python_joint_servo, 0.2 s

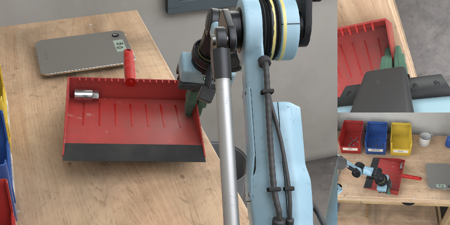R joints 58 45 124 11 75 -4, 321 -432 44, 29 -12 -95, -80 -58 -17, 7. Camera -83 372 656, 41 -71 -57, -87 -49 -1
arm.servo_j([1.004, 0.779, 2.171, 0.189, 1.310, -0.062])
arm.gripper.move(0.007)

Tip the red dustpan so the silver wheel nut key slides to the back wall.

arm.servo_j([1.002, 0.781, 2.180, 0.190, 1.309, -0.063])
arm.gripper.move(0.000)
